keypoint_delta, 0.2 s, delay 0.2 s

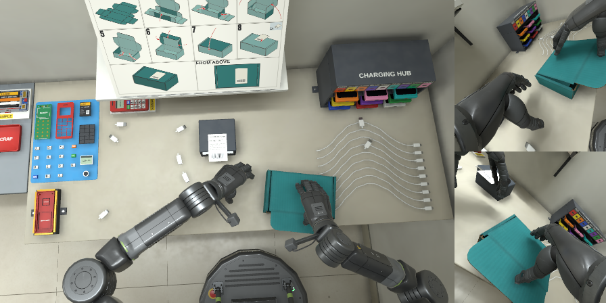R 230 1061 74, -1 99 10, -14 -10 98, 96, tips 16 -10 123, 21 106 124, 4 106 125, -13 107 122, -28 104 103. L 39 1055 122, 21 97 -11, -62 4 -78, 83, tips 15 2 124, 21 -96 126, 4 -95 125, -13 -96 122, -27 -93 108. Base. Camera 1984, 0 98 22, 100 0 0

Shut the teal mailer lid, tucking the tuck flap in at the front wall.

R500502500500500500500500500t499502500i500500500m500500500r500499500l500501499 L528503524409491545461519462t500500500i500501500m500500500r500500500l499497498 B500500500
